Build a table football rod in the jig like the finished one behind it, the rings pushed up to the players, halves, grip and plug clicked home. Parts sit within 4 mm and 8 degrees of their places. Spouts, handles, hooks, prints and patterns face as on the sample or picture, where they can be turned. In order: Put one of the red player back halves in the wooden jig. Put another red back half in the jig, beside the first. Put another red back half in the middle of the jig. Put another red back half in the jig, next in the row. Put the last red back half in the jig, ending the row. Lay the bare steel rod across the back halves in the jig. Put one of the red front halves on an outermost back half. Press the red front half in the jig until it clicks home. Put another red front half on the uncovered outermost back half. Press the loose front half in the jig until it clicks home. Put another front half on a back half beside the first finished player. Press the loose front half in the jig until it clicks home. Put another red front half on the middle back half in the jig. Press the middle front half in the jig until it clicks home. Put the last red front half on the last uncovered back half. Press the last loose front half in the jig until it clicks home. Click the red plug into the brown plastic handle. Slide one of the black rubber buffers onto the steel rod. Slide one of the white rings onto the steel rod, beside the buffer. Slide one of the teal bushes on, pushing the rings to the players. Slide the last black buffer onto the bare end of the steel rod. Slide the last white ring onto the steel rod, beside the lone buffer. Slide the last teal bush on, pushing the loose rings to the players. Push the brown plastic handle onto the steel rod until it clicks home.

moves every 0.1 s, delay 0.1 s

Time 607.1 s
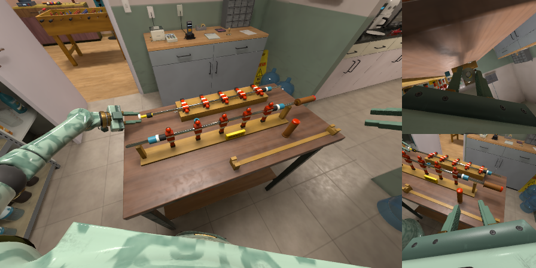C551 R638576329449551569565470570042e633564229 L421619375571545554472448581030e383577275 E507550

L501500500
hold
hold
L505499501
L509499502
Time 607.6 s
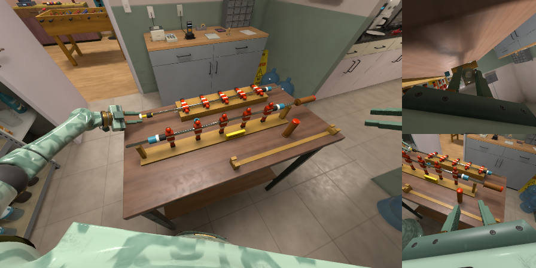C551 R638576329449551569565470570042e633564229 L422619375571545554472448581030e383577275 E507550

L510499503
L507499502501500500515
hold
L500500500500500500500
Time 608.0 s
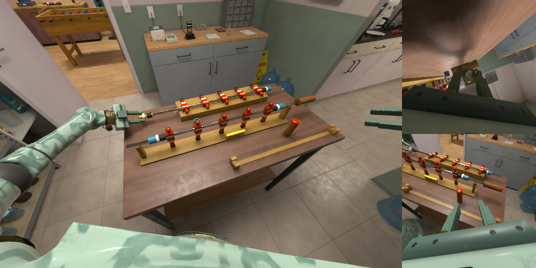C551 R638576329449551569565470570042e633564229 L425619376571545554472447580030e384578276 E507550

hold
hold
hold
hold
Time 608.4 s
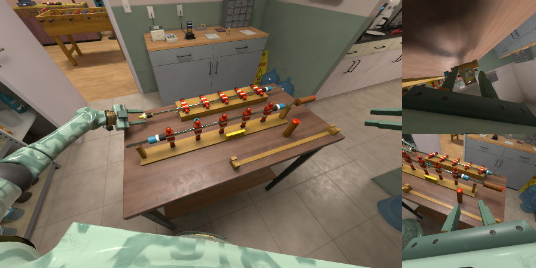C551 R638576329449551569565470570042e633564229 L426619376571545554472448580045e384578276 E507550

hold
L500491494
L501483489499499500500
L501478488496498498500
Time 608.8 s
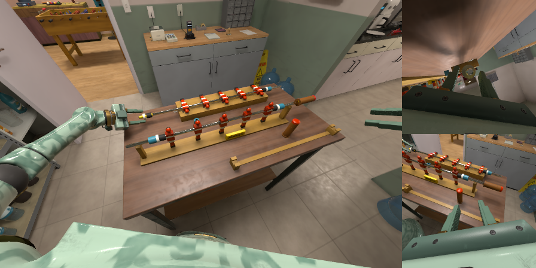C551 R638576329449551569565470570042e633564229 L426616375571545554472448580045e383577275 E507550

L502478489492496495490
L504484494489494492500
L507491498486493491500
L510494500485493491500
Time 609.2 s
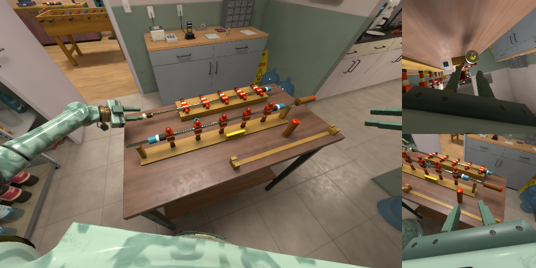C551 R638576329449551569565470570042e633564229 L427609371571546553462461584035e377571272 E507550

L511496500485493491500
L512497500485493491500
L512497500485492491500
L513498500485492491500e501493508
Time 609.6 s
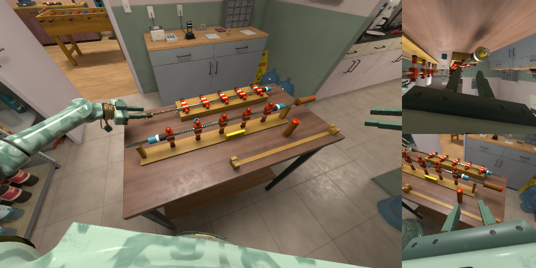C551 R638576329449551569565470570042e633564229 L432607372572548551449487585035e377569274 E507550

L513498500485492491500
L513499500485492492500
L514499501485492492500
L514499501485492492500
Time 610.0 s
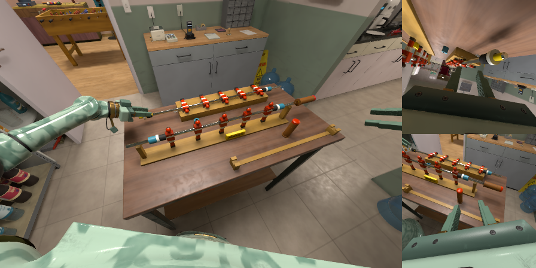C551 R638576329449551569565470570042e633564229 L438607372572550548439513578035e378566277 E507550

L515500500485491492500
L515500500485491492500
L514500500485491492500
L514500500485492492500
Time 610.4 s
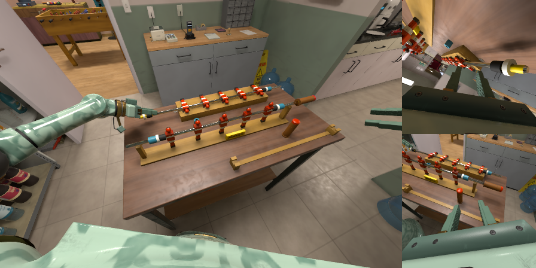C551 R638576329449551569565470570042e633564229 L444607372572552546432537564035e380565280 E507550

L515500500484491492500
L515500500484491492500
L514500500485491492500
L514500500485491493500
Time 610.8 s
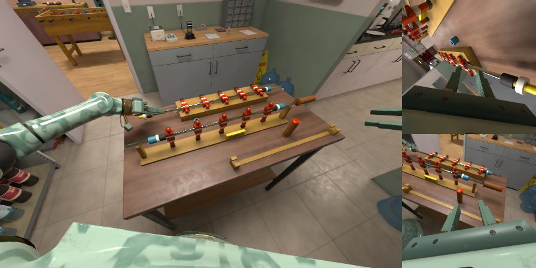C551 R638576329449551569565470570042e633564229 L450607372572554543431558543035e382564283 E507550

L515499500485491493500
L515500500485491493500
L514500501485491493500
L514500501485491493500e506493510
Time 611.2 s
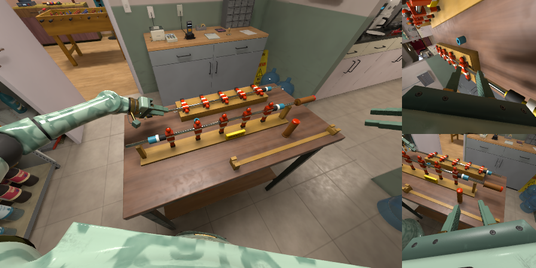C551 R638576329449551569565470570042e633564229 L457608373572556541434572519035e384563287 E507550

L515500500485490493500
L515500500485490493500
L515500500485491493500
L514500500485491494500
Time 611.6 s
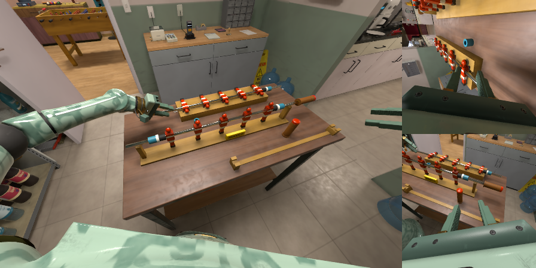C551 R638576329449551569565470570042e633564229 L463608373573557539441581492035e387560291 E507550

L514500500485490494500
L515500500485490494500
L514500500484490494500
L514500501484490494500
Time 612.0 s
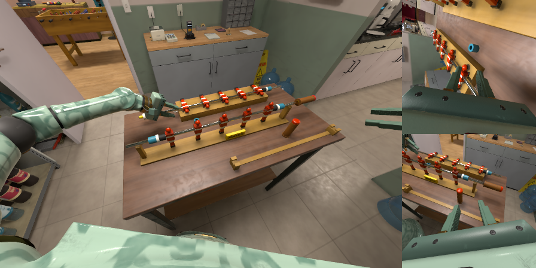C551 R638576329449551569565470570042e633564229 L470608373573558536452581466035e390558295 E507550

L514500500485490494500
L515500500486490494500
L514500500485490494500
L514500500485489494500
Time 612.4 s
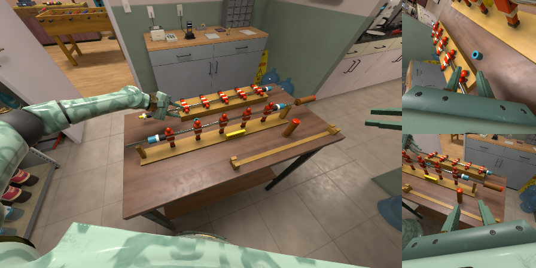C551 R638576329449551569565470570042e633564229 L476608374573560534466574442035e394556298 E507550

L514501500485489495500
L514500500485490495500
L514500500485490495500
L513501500485489495500e512492509
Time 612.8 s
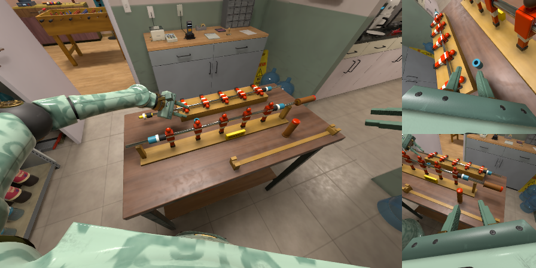C551 R638576329449551569565470570042e633564229 L481608374573561532480562424035e399554302 E507550

L512502500485489495500e512492508
L512502500485489495500
L512503500485489495500
L511503501485489495500
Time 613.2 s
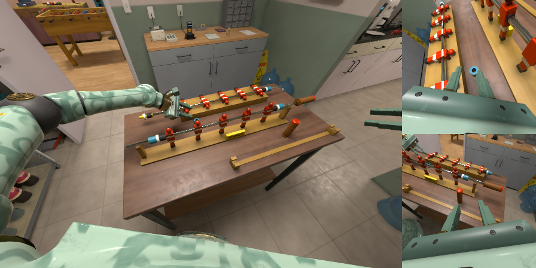C551 R638577329449551569565470570042e633564229 L488610374573562529501542409035e404552305 E507550

L511504500485489496500
L509504500485489496500
L509505499486489496500
L506507500486490496500
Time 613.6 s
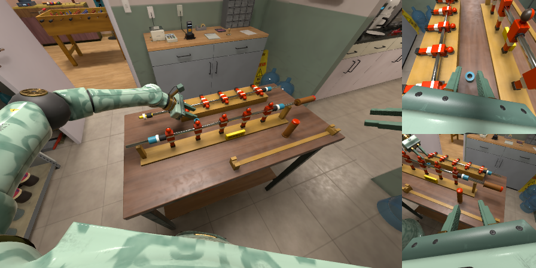C551 R638577329449551569565470570042e632564229 L492612375572564527518519404035e409551308 E507550

L505507500487491496500
L503506500490492497500
L502504499493494498500e502505500
L500502499
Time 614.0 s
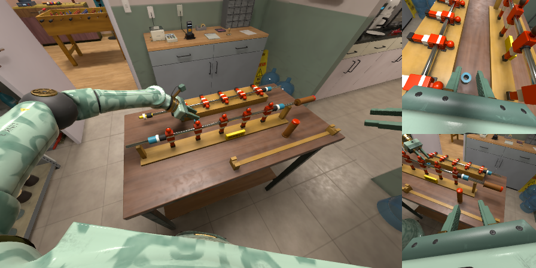C551 R638577329449551569565470570042e633564229 L494615375572564525531501405035e412552309 E507550

hold
hold
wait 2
L499510500500499501500
L498519501
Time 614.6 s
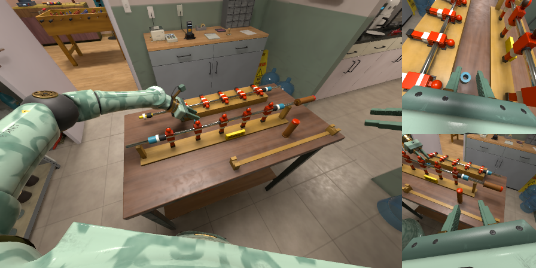C551 R638576329449551569565470570042e633564229 L494615374572565525533500405035e412553309 E507550

L498524501501499501500
L499524501
L500518500500499500500
L500511499
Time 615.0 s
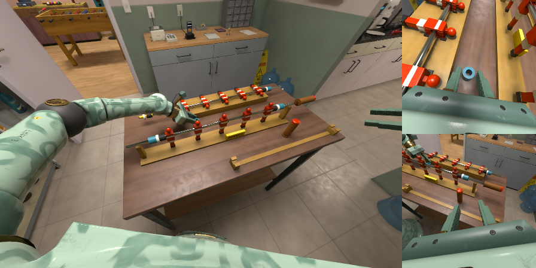C551 R638576329449551569565470570042e633564229 L494623375571565526534501406035e415559308 E507550

L499505500
hold
hold
L500499499500500500482
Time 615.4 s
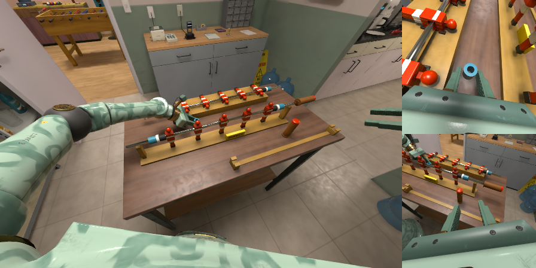C551 R638576329449551569565470570042e633564229 L493628375571566526535500406035e416562308 E507550

hold
hold
hold
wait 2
L500491500502501500500
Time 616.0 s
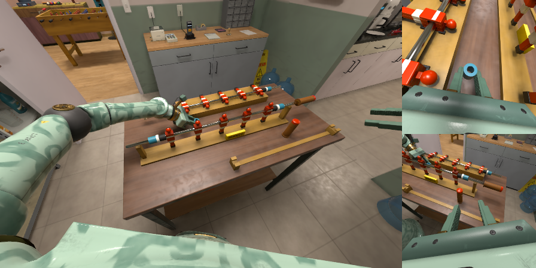C551 R638576329449551569565470570042e633564229 L493628375571566526535500406026e416561308 E507550

L500483500503503501500
L497481500507506503500
L495485499511509504500
L492489499513511505500
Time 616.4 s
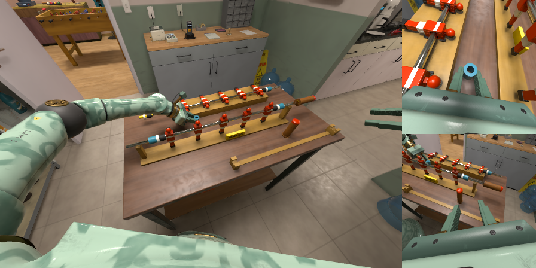C551 R638576329449551569565470570042e633564229 L493623375571566527530506405026e413558308 E507550

L490490500514511506500
L488491499514512506500
L486493499514512506500
L485494499513512506500
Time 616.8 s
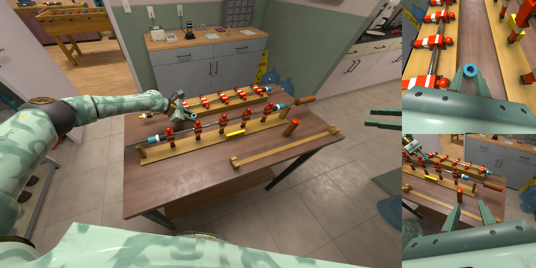C551 R638576329449551569565470570042e632564229 L489618375570566529513528405026e409556307 E507550

L485494499513512506500
L484495499514512506500e487497494
L484495499514511506500
L483495499513511506500
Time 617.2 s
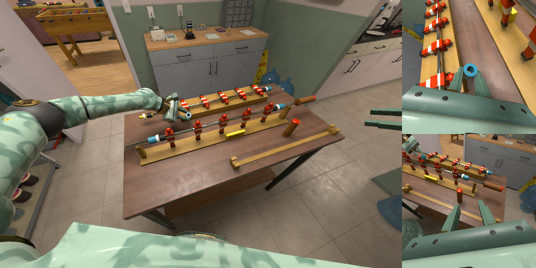C551 R638576329449551569565470570042e633564229 L482616374569566530492547412026e403555304 E507550

L483496499513512506500
L482497499513512506500
L482496499513512506500
L483496498513512506500
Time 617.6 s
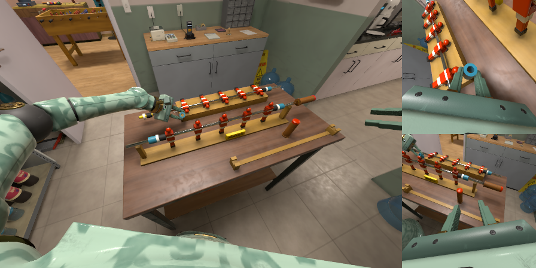C551 R638576329449551569565470570042e633564229 L475614374568567531473562426026e398555301 E507550

L482496499513512507500
L482496499513512507500
L482496499513512507500
L482497499513512507500
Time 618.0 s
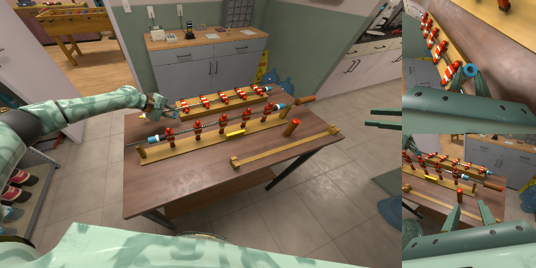C551 R638576329449551569565470570042e633564229 L467613374567567532455571446026e393556298 E507550

L483496499513512507500
L483496498513512507500
L483496498513512507500
L481496499513512507500
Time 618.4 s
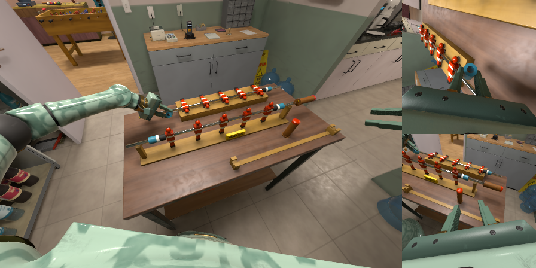C551 R638576329449551569565470570042e633564229 L460611373565568534439573470026e389557294 E507550

L482497499512512507500
L482497499512512507500
L483496499512513507500
L482496499513513507500
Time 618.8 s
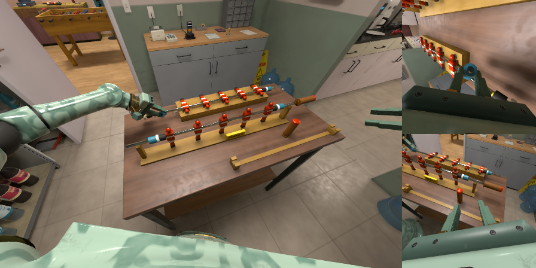C551 R638576329449551569565470570042e633564229 L452610373564568535428569496026e385557291 E507550

L482496499513512507500
L482496499512512508500
L483497499512512508500
L483497499512512508500e494496494
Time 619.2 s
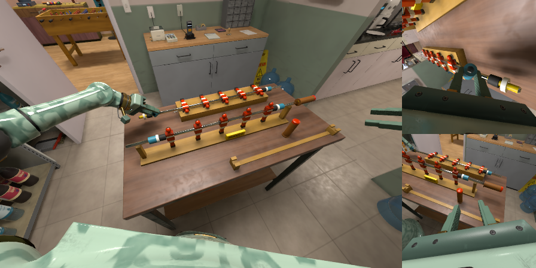C551 R638576329449551569565470570042e633564229 L444608373563569536423559523026e382557287 E507550

L482496499512512508500
L482496499512512508500
L482497499512513508500
L482496499512513508500
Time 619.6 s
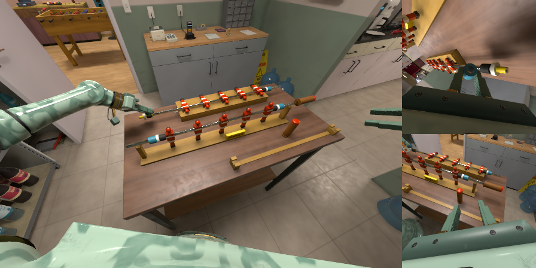C551 R638576329449551569565470570042e633564229 L437607372561570537423543546026e380556285 E507550

L483496499512512508500
L482496499512512508500
L482497499512513508500
L483498498511513508500
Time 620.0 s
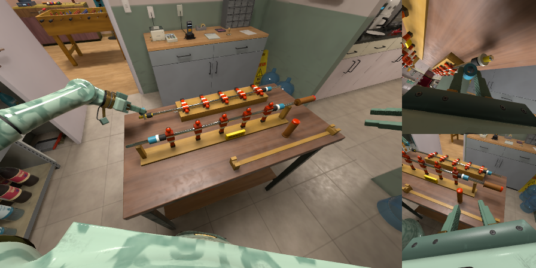C551 R638576329449551569565470570042e633564229 L429606372560571538429524567026e378556282 E507550

L483498499511512508500
L483497499512512509500
L484498499512513509500
L485499499511513508500
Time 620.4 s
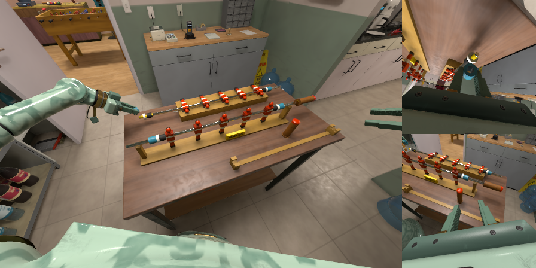C551 R638576329449551569565470570042e633564229 L421605372558571539442503581026e376556280 E507550

L485501499511512508500
L487502499511512508500
L490503499510511508500
L493504499507508506500
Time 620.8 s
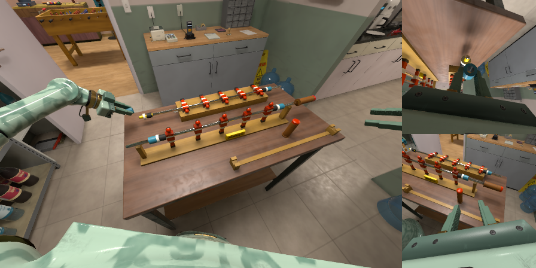C551 R638576329449551569565470570042e633564229 L415605371557572540459482589026e375556278 E507550

L496504500505506504500
hold
L500500500501501501500
hold
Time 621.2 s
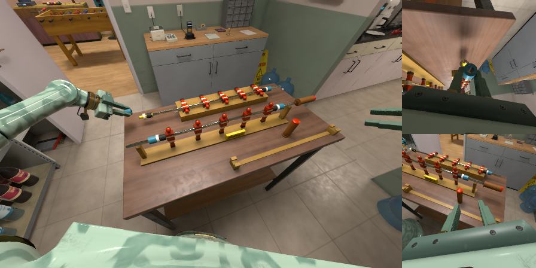C551 R638576329449551569565470570042e633564229 L413607371556572541469472591026e375557278 E507550

hold
hold
L502508500
L504517500501499500500
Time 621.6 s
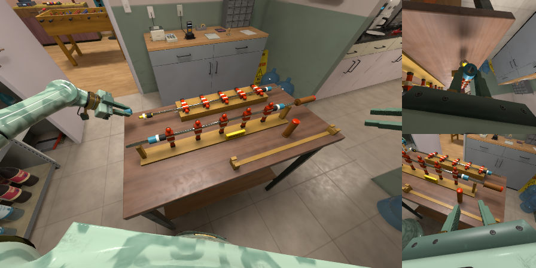C551 R638576329449551569565470570042e633564229 L413607371555572541469472591026e375557278 E507550

L505524500e503507501
L506524501502499501500
L508518502
L510509503
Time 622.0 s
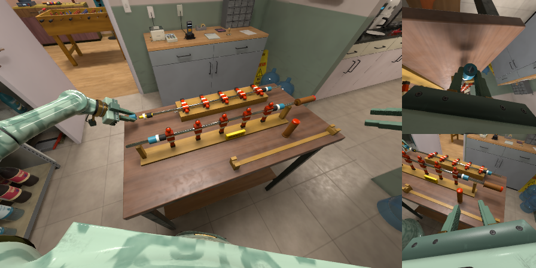C551 R638576329449551569565470570042e633564229 L416617372554572543469470590026e377560278 E507550

L511503503
L511500503
L510500503
L508500503
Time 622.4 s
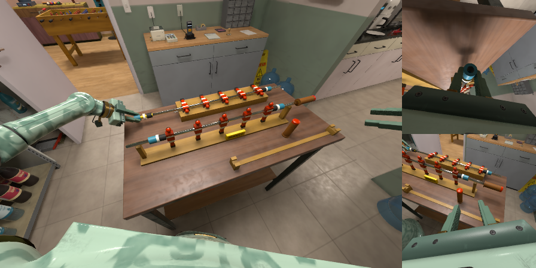C551 R638576329449551569565470570042e633564229 L420618373554572543469470590026e378562280 E507550

L505500501
hold
hold
hold
L509500503
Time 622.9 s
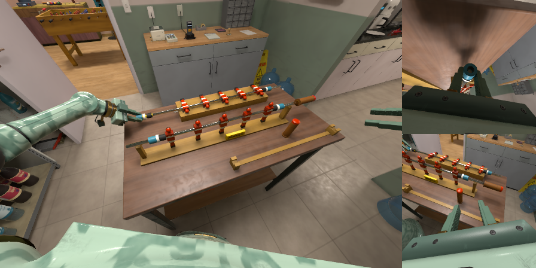C551 R638576329449551569565470570042e633564229 L422618374554572543468470590026e379562281 E507550

L519499506
L527499509
L532499511
L535499512
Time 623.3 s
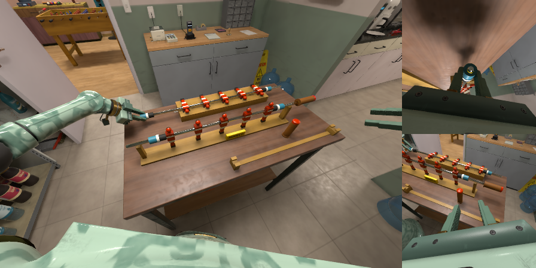C551 R638576329449551569565470570042e633564229 L428618376554572543468470590026e382563284 E507550

L536499511
L537499511
L537499512e519500518
L537499512
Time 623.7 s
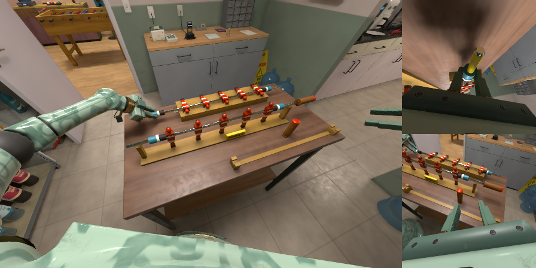C551 R638576329449551569565470570042e633564229 L442618381554572543468470590026e389565290 E507550

L537499511
L537499511
L536499511
L530499509
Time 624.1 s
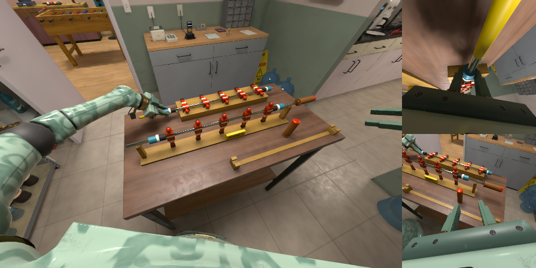C551 R638576329449551569565470570042e633564229 L456618386554572543468470590026e397565297 E507550

L524499506
L518499504
L514499503
hold
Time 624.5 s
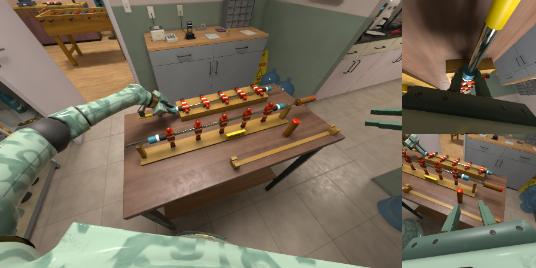C551 R638576329449551569565470570042e633564229 L463618389553573543468470590026e404565301 E507550

hold
hold
L513499503501500498500
hold
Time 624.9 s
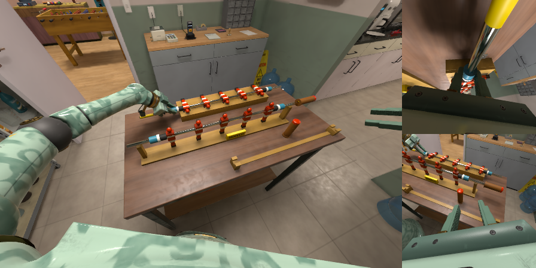C551 R638576329449551569565470570042e633564229 L464618389553573543468470590026e404565302 E507550

hold
L510499502
L506499500
L504499500
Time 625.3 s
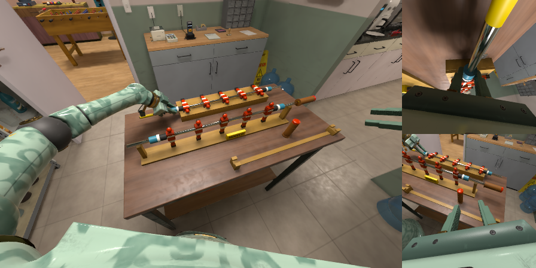C551 R638576329449551569565470570042e633564229 L464618389552574543468470590026e404565301 E507550

L503499499
hold
L504499500500501499517
hold
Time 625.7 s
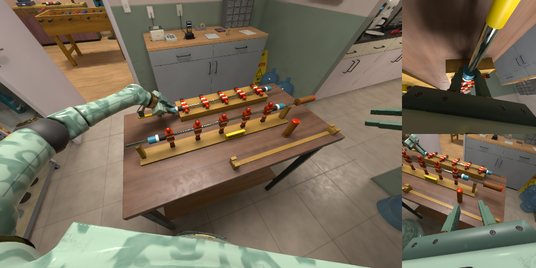C551 R638576329449551569565470570042e633564229 L463618388553573544468469590026e402565300 E507550

L501500500
hold
hold
hold
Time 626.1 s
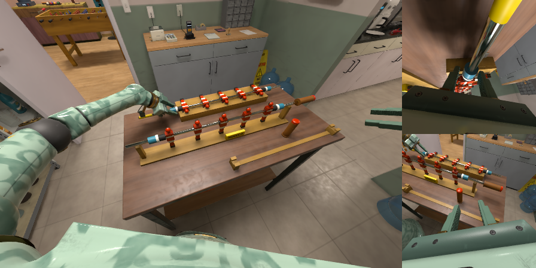C551 R638576329449551569565470570042e633564229 L464618388554572543468470590043e403566300 E507550

hold
L499492497
L499484494
L499474493
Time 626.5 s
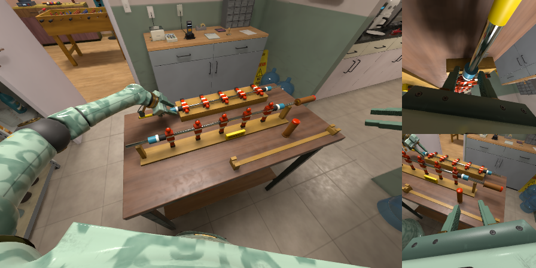C551 R638576329449551569565470570042e633564229 L463617388554572543468470590043e402565300 E507550

L499469493
L500470495
L500477498
L499487500
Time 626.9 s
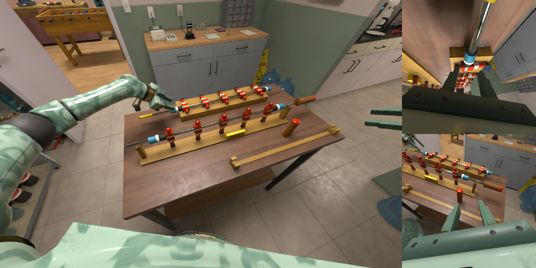C551 R638576329449551569565470570042e633564229 L463605385554572544468470590043e397560299 E507550

hold
hold
hold
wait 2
B501498500
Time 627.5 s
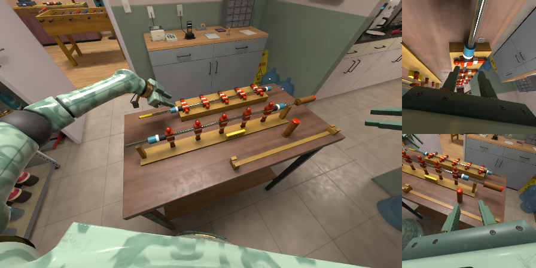C551 R638576329449551569565470570042e633564229 L463602385554572543468470590043e397558299 E507550

B504491500
B509481501
L503500500 B514471501
R503502501 B519462501
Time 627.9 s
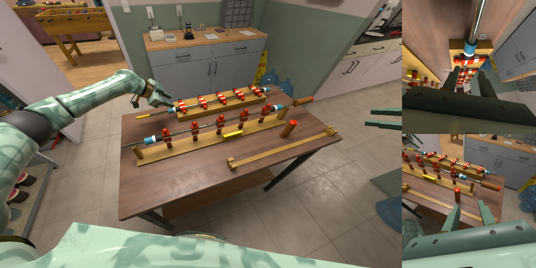C551 R638576329449551569565470570042e632564228 L463602385554572543468470590043e396559299 E507550

B522456501
B524451502
B525448502
B526447502
